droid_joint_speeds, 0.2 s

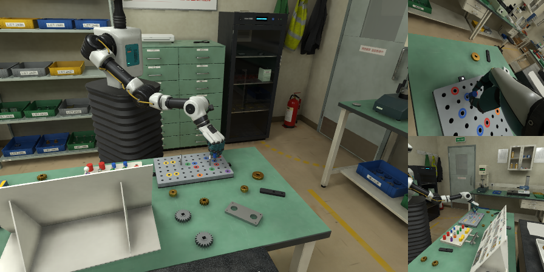R joints 47 -13 52 -15 -61 9, 684 -107 59, 0 0 -100, 100 0 0, 4, tips 15 33 124, 17 58 125, 6 46 63, -10 42 56, -22 42 51. Torso joints 352. Base. Camera 1183 -925 624, -51 74 -45, 82 58 3

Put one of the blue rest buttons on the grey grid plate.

[-0.02, 0.00, 0.01, 0.00, 0.01, 0.00, 1.00, 0.000, 0.000, 0.000, 0.000, 0.000, 0.000, 0.000, 0.000, 0.000, 0.000, 0.000, 0.000, 0.000, 0.000, 0.000, 0.000, 0.000, 0.000, 0.00]
